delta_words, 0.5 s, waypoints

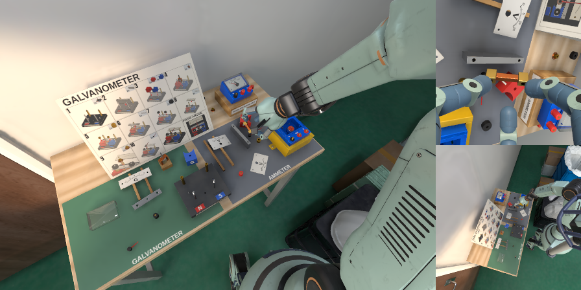R 118 535 421, -36 86 35, -18 -43 88, 32, tips 0 -27 147, 20 16 146, -17 10 144. Base. Camera 677, 0 85 53, 100 0 0

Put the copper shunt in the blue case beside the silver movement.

R right 103 down 24 away 63 tipaway 20 ccw 50 tipright 27 close 15t500505498i495493497m500500500 B500500500
